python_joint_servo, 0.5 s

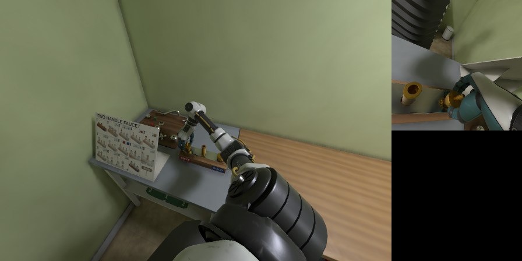R joints 26 43 79 79 -107 -84, 429 -414 102, 1 0 -100, 4 100 0, 36, tips 15 20 124, 24 71 125, 6 71 125, -10 40 66, -21 39 60. Torso joints 440. Base. Head -48 42. Camera 49 -68 689, 50 -55 -67, -74 -67 0
arm.servo_j([0.447, 0.751, 1.384, 1.377, -1.863, -1.462])
arm.gripper.move(0.036)
arm.move_thumb(0.015, 0.020, 0.124)
arm.move_index(0.024, 0.071, 0.125)
arm.move_middle(0.006, 0.071, 0.125)
arm.move_ring(-0.010, 0.040, 0.066)
arm.move_little(-0.021, 0.039, 0.060)
torso.move(0.440)
base.move(0.000, 0.000, 0.000)
head.move(-0.837, 0.733)

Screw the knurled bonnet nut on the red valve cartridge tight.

arm.servo_j([0.128, 0.952, 1.682, 1.434, -1.321, -0.853])
arm.gripper.move(0.018)
arm.move_thumb(0.018, 0.048, 0.116)
arm.move_index(0.022, 0.057, 0.122)
arm.move_middle(0.005, 0.058, 0.120)
arm.move_ring(-0.010, 0.040, 0.061)
arm.move_little(-0.020, 0.040, 0.055)
head.move(-0.835, 0.733)
